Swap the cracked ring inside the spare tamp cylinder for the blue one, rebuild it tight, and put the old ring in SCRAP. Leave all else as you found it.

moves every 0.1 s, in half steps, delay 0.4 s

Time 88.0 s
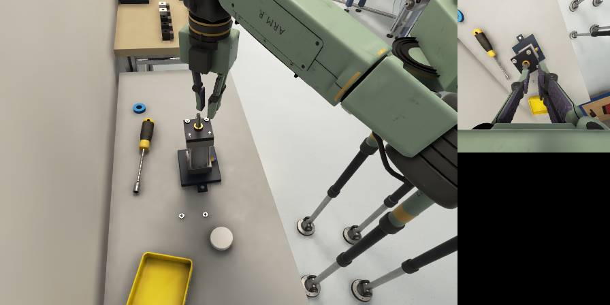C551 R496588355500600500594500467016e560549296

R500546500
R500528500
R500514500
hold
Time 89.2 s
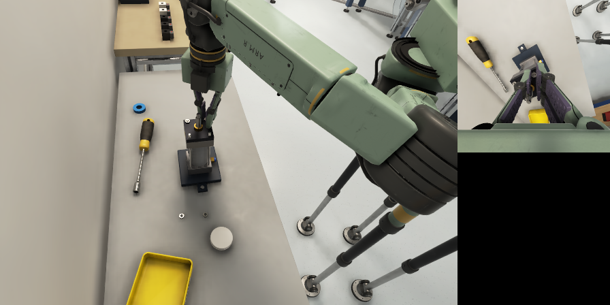C551 R495603359500600500598500481008e558554294

R503500499498392499500e504492502
R503500499501392498500e500500500
R503500499501394498500e501502498
R503500499500392500500e498506499
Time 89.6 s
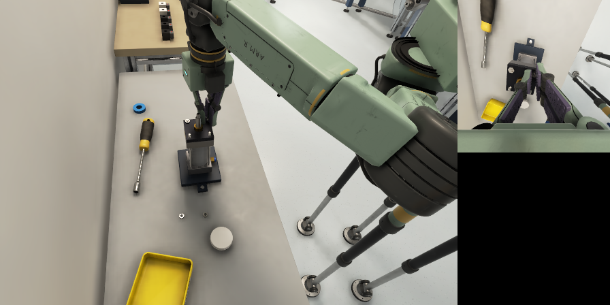C551 R495603359500600500582500557007e558554294

R503500499500394500500e502498501
R503500499501396498500e500500500
R502500501501408498509
R501500503500486500500
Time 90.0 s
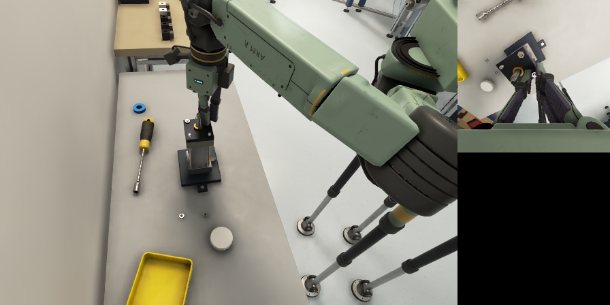C551 R496603359500600500525500597006e558554294

R501500503500570500500e482534495
R501500503500612500500
R498500499500618500500
R500500500500618500500e489520499
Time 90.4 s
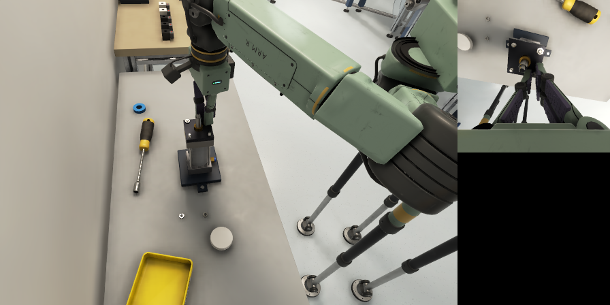C551 R496603359500600500459500591008e559553294

R500500500499620502500e494512499
R501500498499620502500e500500500
R498502499500616500500e497502501
R498500499500618500500e502494501
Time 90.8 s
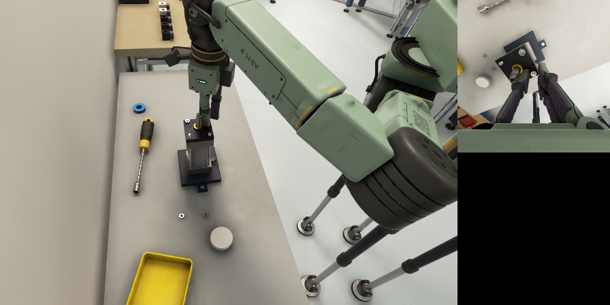C551 R496603359500600501547499588016e555562293

R498500499500610500491
R498500499500570500500
R497500501500520500500e499498502
R498500499500456500500
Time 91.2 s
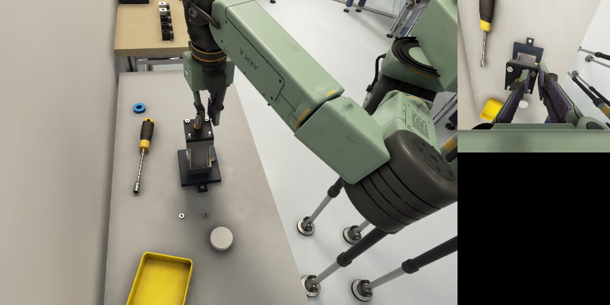C551 R496603359500600501598500518016e555562293

R501500498498406499500
R501500498498384499500
R502500496500378500500
R504500497500378500500e512480502
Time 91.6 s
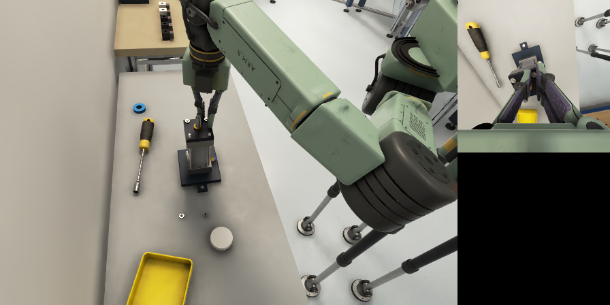C551 R495603359500600501600500501008e555562293

R503500499498382499500e502496501
R503500499501382498500e500500500
R503500499500380500500e501502498
R503500499500380500500e502496501
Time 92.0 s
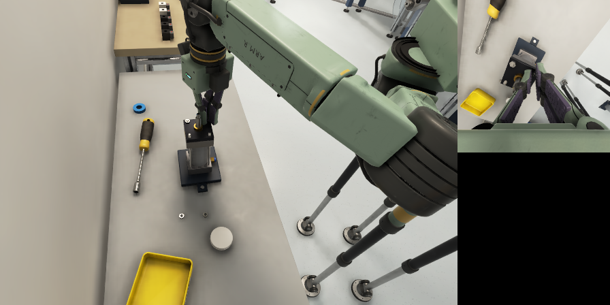C551 R495603359500600501571500570007e558554294

R504500502499398497508e493508501
R502500501501480498500
R501500503500570500500e479546493
R499500502499612502500
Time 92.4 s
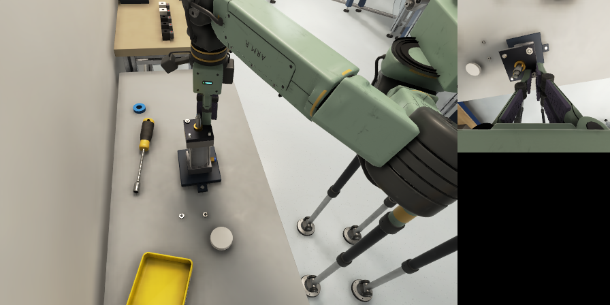C551 R496603359499600500489500599007e558554294

R500500500500616500500e489520499
R500500500500616500500e498504499
R501500498500620500500e502494501
R500502500500620500500e497504501
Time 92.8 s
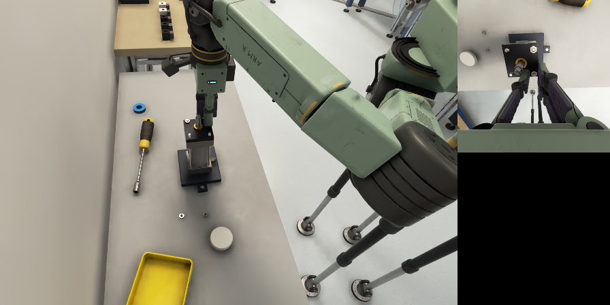C551 R496603359500600500506500600015e555562293

R498500499499616502500e499498502
R498500499499614502500e497504501
R498500499500610500492e502494501
R497500501500570500500
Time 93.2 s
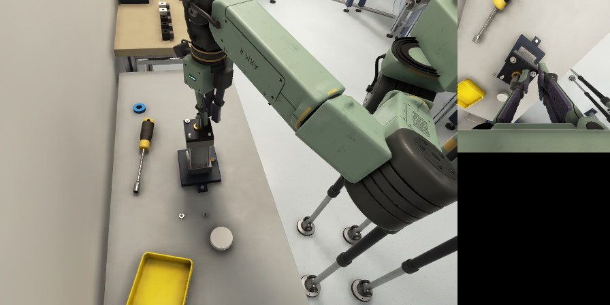C551 R496603359500600500575500567015e555562293

R498500499500520500500
R500500500500458500500
R501500498500406500500
R501500498500384500500
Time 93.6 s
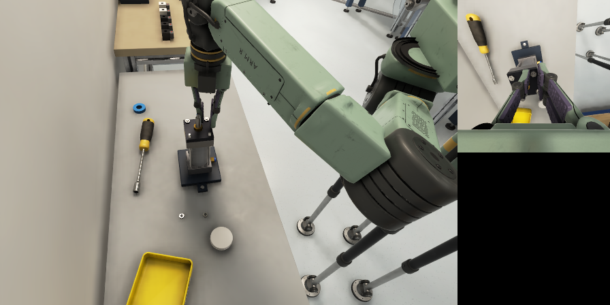C551 R496603359500600500600500493012e554562293

R502500496500380500497e517466507
R504500497499380497500e508484502
R503500499499380497500e500500500
R503500499500380500500e498504499
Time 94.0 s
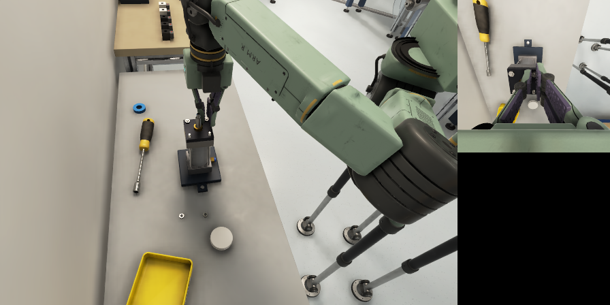C551 R495603359500600500590500543007e557556294

R503500499500382500500e503498499
R504500500501380498500e500500500
R504500502501398498509e500500500
R502500501500478500500
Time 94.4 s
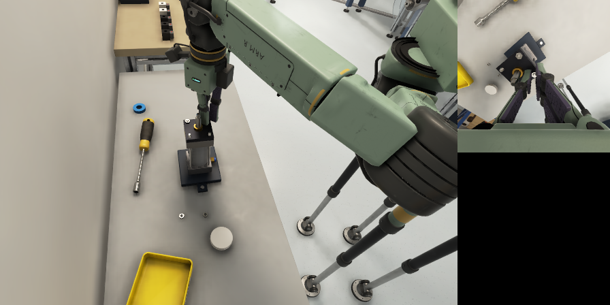C551 R496603359500600500534500594007e558554294

R501500503498570499500
R499500502500610500500
R498500499500616500500
R501500498500618500500e492518498
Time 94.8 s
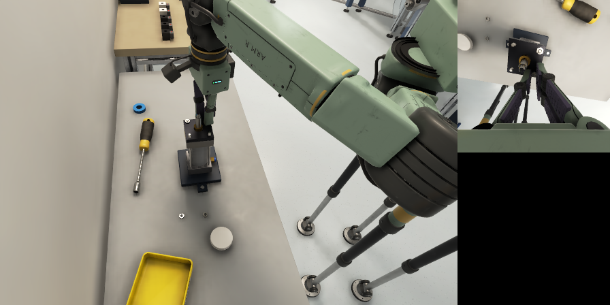C551 R496603359500600500465499594015e558555294

R500500500500618500500e497504501
R500500500499616502500e500500500
R498502499499616502500e498504499
R498500499500616500500e500498500
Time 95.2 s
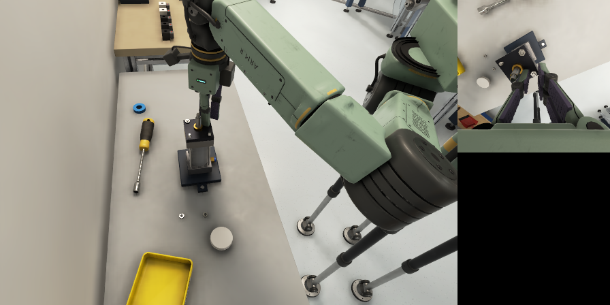C551 R496603359500600500548499587016e554562293

R498500499500610500491e502496501
R498500499500572500500
R497500501500528500500
hold
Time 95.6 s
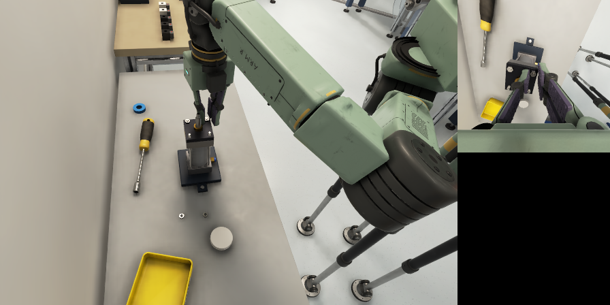C551 R496603359500600500598500519016e554563293

hold
hold
hold
R501500498500450500500
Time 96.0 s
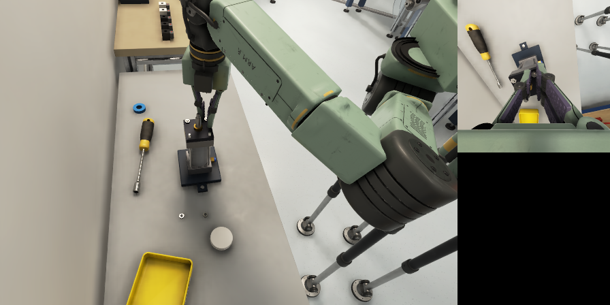C551 R495603359500600500599500486008e554563293

R501500498500400500500
R502500496498384499500e523448508
R502500496498382499500e517462507
R504500497500380500500e510482503
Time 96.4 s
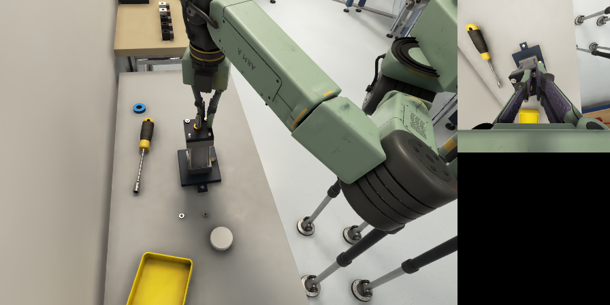C551 R495603359500600500600500491007e554563293

R503500499500378500500e503500499
R503500499501380498500e502496501
R503500499501380498500e500500500
R503500499499382497500e498502499
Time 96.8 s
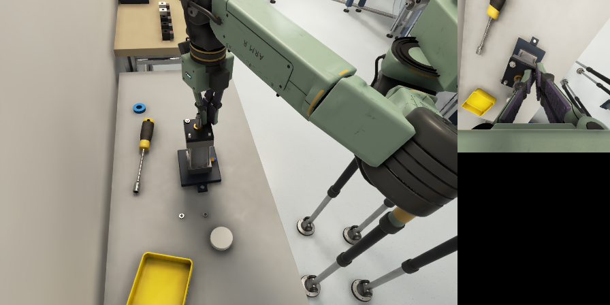C551 R495603359500600500572500570007e558555294

R502500501499398497508e495504502
R502500501500482500500
R501500503500568500500
R499500502500610500500
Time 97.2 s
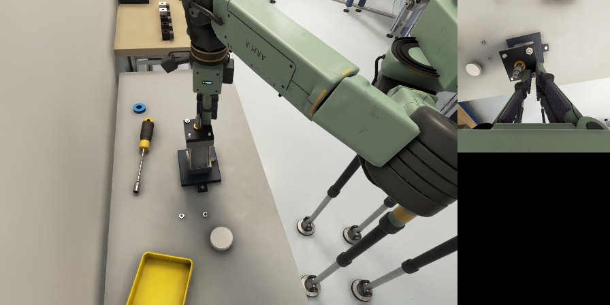C551 R496603359500600500478500598007e558554294

R500500500500618500500e486530497
R500500500499618502500e492518498
R500500500499616502500e498504499
R500502500500618500500e497502501
